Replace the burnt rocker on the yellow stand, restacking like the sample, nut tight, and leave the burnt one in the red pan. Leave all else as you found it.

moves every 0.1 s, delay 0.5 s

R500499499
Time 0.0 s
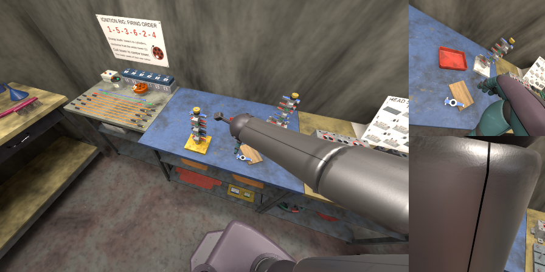C551 R544624342500600500562500578096t515488623i521606624m504606625r487607622l472604602e555527246 E538552

hold
Ri501500500r500489501l500498501
Ri502500500m501500500r500458494l502476507
Ri502500500m502500500r502437467l506446496
R501500498m502500500r503451448l507440468
Rl505463455
Rl501490466
Rl500500486
Rr500500498l500502495
R502499499r500501496l500501497
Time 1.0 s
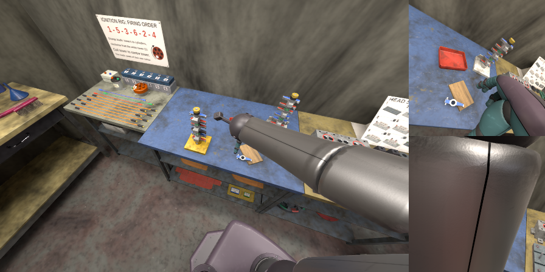C551 R544624342500600500562500578096t515488623i523605624m505606625r489549601l476561605e555527246 E538552

R506498498499500500500
R515497497498501500500r500500498
R526495494496502500500r500500499
R537494492495502500500
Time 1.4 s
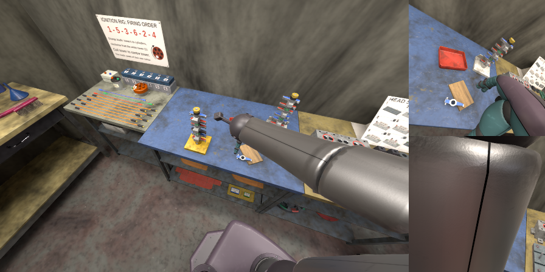C551 R544624342500600500562500578096t515488623i523606624m506606625r490540570l478538563e555527246 E538552

R547491489494502501500
R555489486493502502500
R562486482493501503500
R566483479494501503500
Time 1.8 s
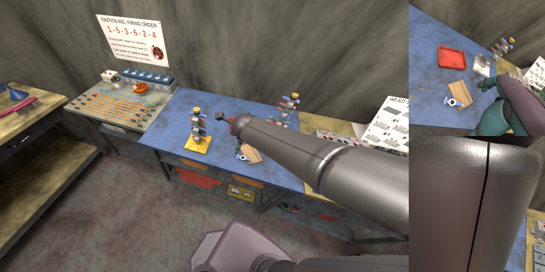C551 R547624341500600498563501578096t515488623i523606624m506606625r490540567l478539560e555527245 E538552

R569480475496500503500
R570477473498500503500
R569474470501499503500
R567472469503499502500
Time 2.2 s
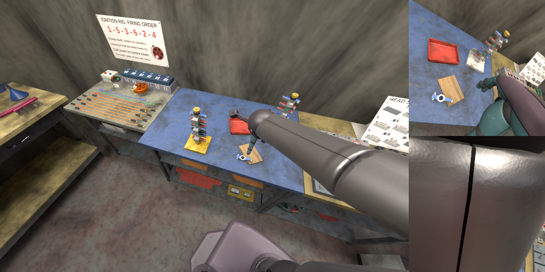C551 R561621338499600491564508576096t515488623i523606624m506606625r490540566l478539560e555526240 E538552

R564471467505498500500
R560471467506498499500
R554472468507498497500
R548473470507499496500
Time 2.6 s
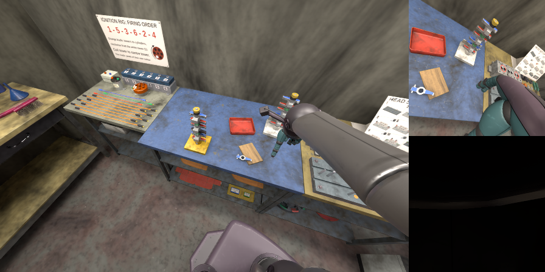C551 R580616331495599487564513575096t515488623i523606624m506606625r490540566l478539560e554525235 E538552

R540476473506499495500
R531481477505499496500
R522486483503499496500
R513492489502500498500
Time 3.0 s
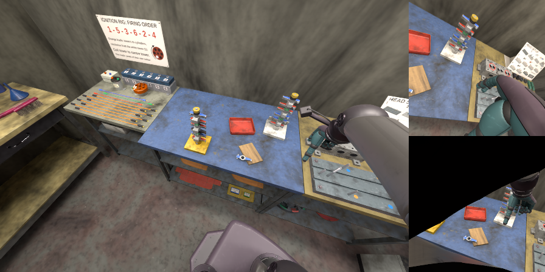C551 R603606320494599492563510577096t515488623i523606624m506606625r490540566l478539560e548525228 E538552

hold
hold
hold
hold
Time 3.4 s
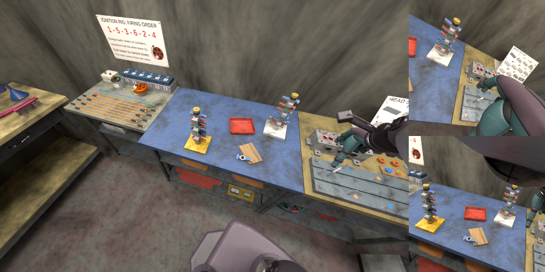C551 R616599313498600499562502578096t515488623i523606624m506606625r490540566l478539560e545526226 E538552

R500499499
hold
B500504501
B499512503
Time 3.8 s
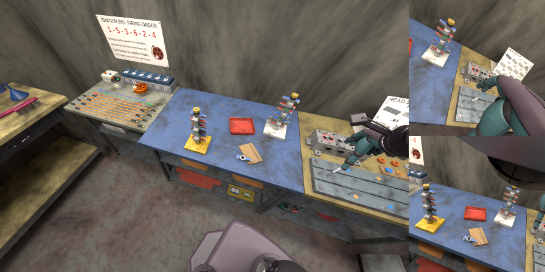C551 R618597311500600500562500578096t515488623i523606624m506606625r490540566l478539560e544526225 E538552

B497523505
B496533506
R497500500500500499500 B495541508
R498500500 B495549510
B494556512
B493562513
B492566514
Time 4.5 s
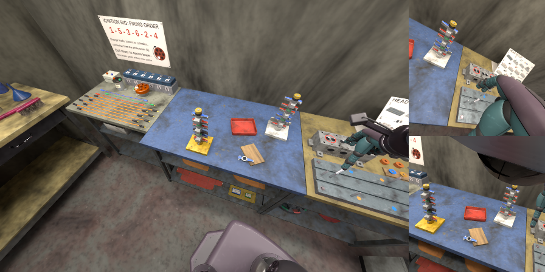C551 R618598311499600500562500578096t515488623i523606624m506606625r490540566l478539560e543526226 E538552

B491570514
B491572515
B491573515
B492571515
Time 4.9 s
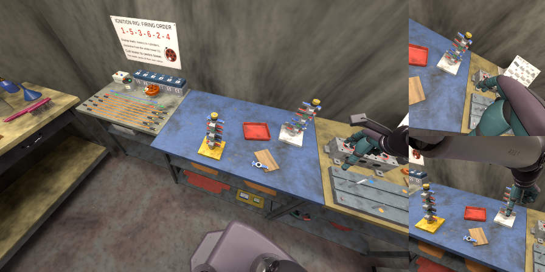C551 R618598311500600500562500578096t515488623i523606624m506606625r490540566l478539560e541526227 E538552

B492569514
B493566514
B493561513
B494555512
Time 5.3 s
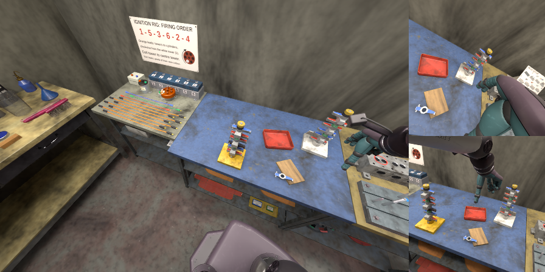C551 R618597311500600500562500578096t515488623i523606624m506606625r490540566l478539560e544526225 E538552

B494548510
B495540508
B496531506
B498521505
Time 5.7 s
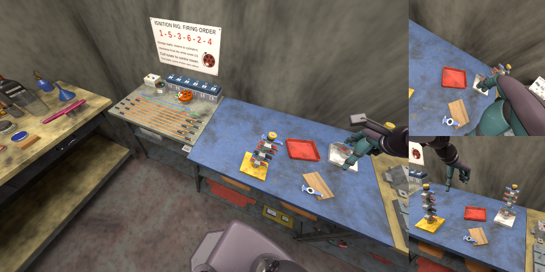C551 R618597311500600500562500578096t515488623i523606624m506606625r490540566l478539560e542526227 E538552

B499511503
hold
hold
hold
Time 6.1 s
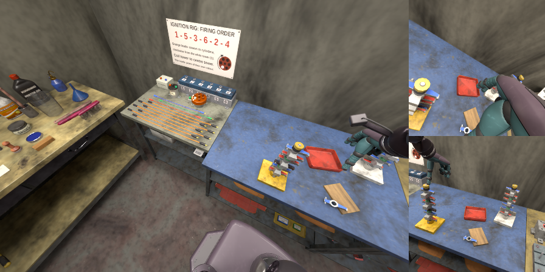C551 R619597310500600500562500578096t515488623i523606624m506606625r490540566l478539560e545526225 E538552

hold
hold
R500500499 E493500
E471498
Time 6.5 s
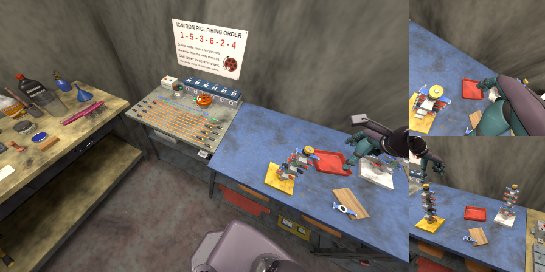C551 R619597310500600500562500578096t515488623i523606624m506606625r490540566l478539560e544526225 E538552

E438496
E403494
E375493
E359492
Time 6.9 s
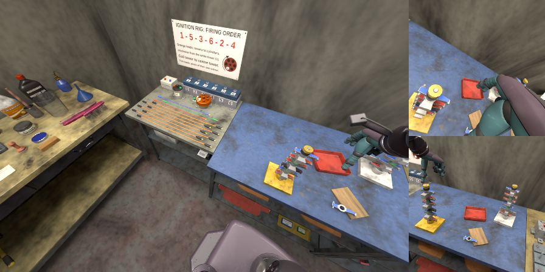C551 R618597311500600500562500578096t515488623i523606624m506606625r490540566l478539560e544526225 E538552

E357492
R501499499 E370493
E397494
E433496
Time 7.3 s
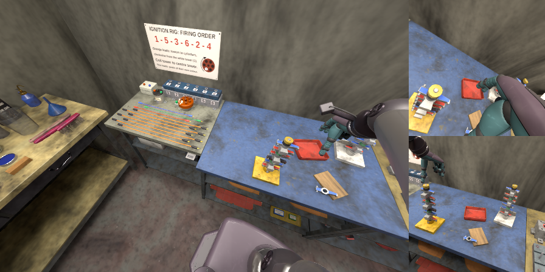C550 R594598338500600500540500591096t515488623i523606624m506606625r490540566l478539560e544526236 E523551

hold
hold
hold
hold
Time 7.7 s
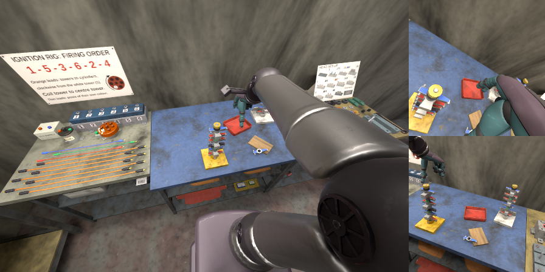C549 R521598370500600500484500599096t515488623i523606624m506606625r490540566l478539560e534527258 E490549

hold
hold
R497502499500502500500t500503501i500496501m500496500
R492504499500505500500t500512501i500485501m500488500
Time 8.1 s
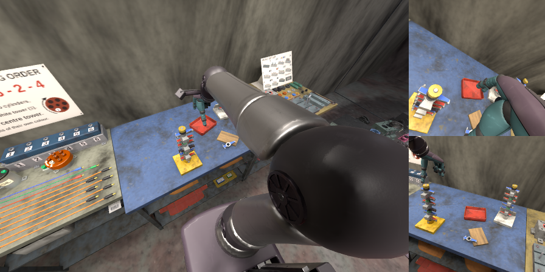C548 R497599371500600500468500595096t515488623i523606624m506606625r490540566l478539560e529527263 E481548

R483509498500510500500m500488500
R476513497500515500500t500512500i501489500m500488500
R468517496500519500500t500511500i501489500m500488500
R464519496500521500500t500513500i500488500m500488500
R462519497501522500500t500512500i500491500m500488500
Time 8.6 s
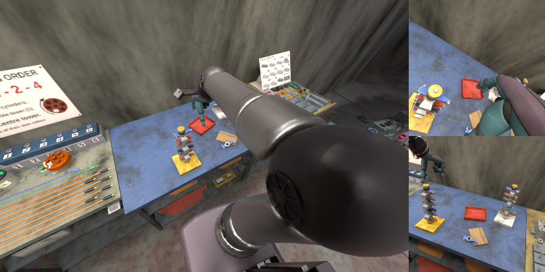C548 R496599371500600500469500595093t515492624i523599626m506601625r490540566l478539560e529527263 E481548

R464518497501521501500t500511499i499497499m500495499r500500499l501500499
R470515498501518501500t500502500i500498500m500496500r500500499
R479511498500513501500t500506499i500494499m500495499
R488506498500508500500t501519497i499488499m500488498r500500497l500500498
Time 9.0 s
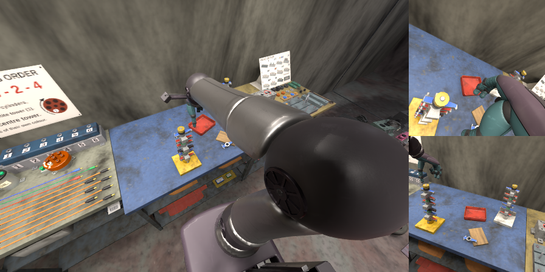C548 R487604370501600499487501599060t515508624i524582626m506585625r490540566l478539560e529526267 E481548

R495503499500504500500t500499500i500501500m500501500r500500501l500500501
R499500499l500500501
hold
hold
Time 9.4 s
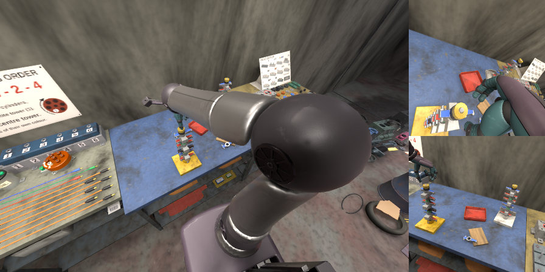C548 R477609370500600500506500600047t515516624i523578625m506578625r490540566l479539559e528526274 E481548

hold
hold
hold
R503499499
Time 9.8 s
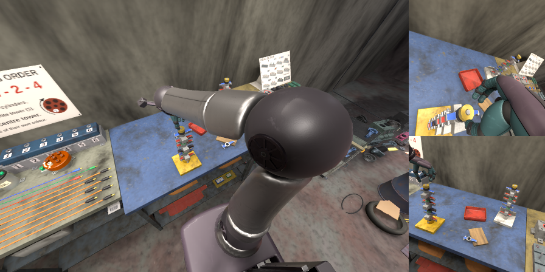C548 R475610370500600500511500599045t515517624i524577625m506577625r490540566l479539560e526527277 E481548

hold
R503499499
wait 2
R502500499500520500500
R502500499500541500500
R500500500500558500500
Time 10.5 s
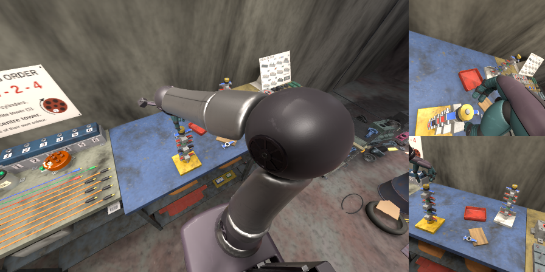C548 R475610369500600500511500599046t515516624i524577625m506578625r490540566l479539560e527527277 E481548

R500499501501564500500
R501499501501566499500
R502499500500566499500
R502499499500566499500
R501499499500566499500
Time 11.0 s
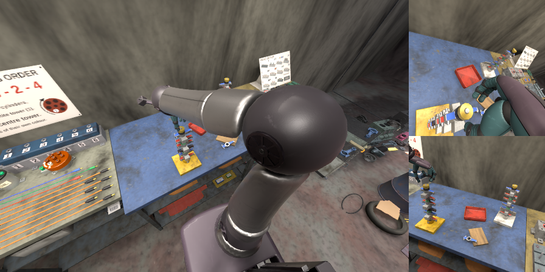C548 R475610369500600499527501596046t515516624i524577625m506578625r490540566l479539560e525527280 E481548

R501500498500566499500
R501500498499563500500e478524538
R502500499499545500500
R502499500499526500500
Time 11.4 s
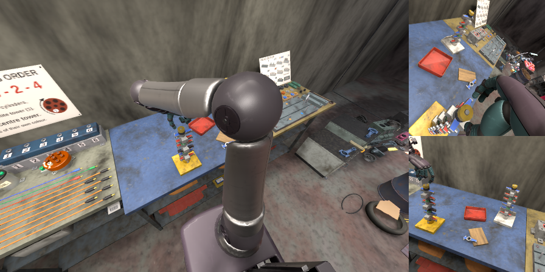C548 R475610370499600500583500555046t515516624i524577625m506578625r490540566l479539560e516531295 E481548

R502499499
hold
hold
hold
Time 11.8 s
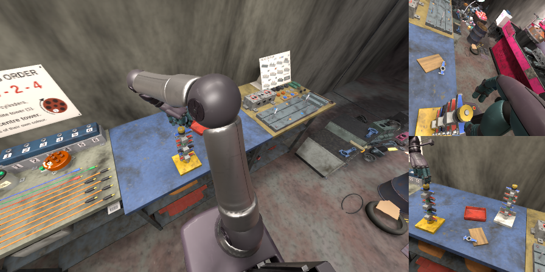C548 R475610369500600500597500478046t515516624i524577625m506578625r490540566l479539560e506539310 E481548

R502502500
R502504500
R502509500
R501513500
